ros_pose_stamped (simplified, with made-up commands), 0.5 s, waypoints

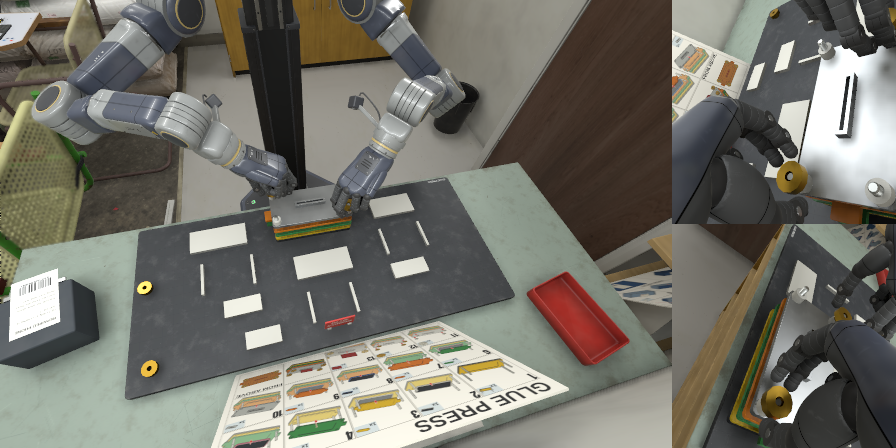R 423 -81 108, 0 0 -100, 11 99 0, 31, tips 15 23 125, 23 70 125, 7 70 125, -10 40 66, -21 39 60. L 497 76 108, 5 -7 -100, -55 83 -8, 33, tips 13 -22 125, 24 -70 125, 6 -70 126, -10 -40 66, -21 -39 59. Base. Camera 870 -79 654, -51 18 -84, 25 97 5
right_pose: {position: {x: 0.4231, y: -0.0812, z: 0.1077}, orientation: {x: -0.056, y: -0.998, z: 0.000, w: 0.001}}
right_gripper: {position: 0.0314}
right_thumb: {thumb_x: 0.0147, thumb_y: 0.0234, thumb_z: 0.1246}
right_index: {index_x: 0.0234, index_y: 0.0701, index_z: 0.1254}
right_middle: {middle_x: 0.0067, middle_y: 0.0696, middle_z: 0.1254}
right_ring: {ring_x: -0.0097, ring_y: 0.0401, ring_z: 0.0661}
right_little: {little_x: -0.0215, little_y: 0.0393, little_z: 0.0597}
left_pose: {position: {x: 0.4971, y: 0.0762, z: 0.1083}, orientation: {x: -0.287, y: 0.957, z: -0.039, w: 0.016}}
left_gripper: {position: 0.0331}
left_thumb: {thumb_x: 0.0131, thumb_y: -0.0219, thumb_z: 0.1247}
left_index: {index_x: 0.0239, index_y: -0.0697, index_z: 0.1252}
left_middle: {middle_x: 0.0062, middle_y: -0.0702, middle_z: 0.1256}
left_ring: {ring_x: -0.0098, ring_y: -0.0402, ring_z: 0.0660}
left_little: {little_x: -0.0213, little_y: -0.0394, little_z: 0.0593}
base: {forward: 0.0000, left: 0.0000, turn_left: 0.000}

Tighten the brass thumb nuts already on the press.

right_pose: {position: {x: 0.4227, y: -0.0816, z: 0.1079}, orientation: {x: -0.056, y: -0.998, z: 0.000, w: 0.001}}
right_gripper: {position: 0.0312}
right_thumb: {thumb_x: 0.0149, thumb_y: 0.0233, thumb_z: 0.1245}
right_index: {index_x: 0.0234, index_y: 0.0700, index_z: 0.1254}
right_middle: {middle_x: 0.0068, middle_y: 0.0697, middle_z: 0.1247}
right_ring: {ring_x: -0.0098, ring_y: 0.0402, ring_z: 0.0658}
right_little: {little_x: -0.0213, little_y: 0.0394, little_z: 0.0597}
left_pose: {position: {x: 0.4961, y: 0.0748, z: 0.1086}, orientation: {x: -0.624, y: 0.780, z: -0.043, w: 0.001}}
left_gripper: {position: 0.0315}
left_thumb: {thumb_x: 0.0142, thumb_y: -0.0231, thumb_z: 0.1246}
left_index: {index_x: 0.0239, index_y: -0.0705, index_z: 0.1251}
left_middle: {middle_x: 0.0062, middle_y: -0.0705, middle_z: 0.1255}
left_ring: {ring_x: -0.0098, ring_y: -0.0404, ring_z: 0.0661}
left_little: {little_x: -0.0212, little_y: -0.0393, little_z: 0.0592}
base: {forward: 0.0001, left: 0.0000, turn_left: 0.000}
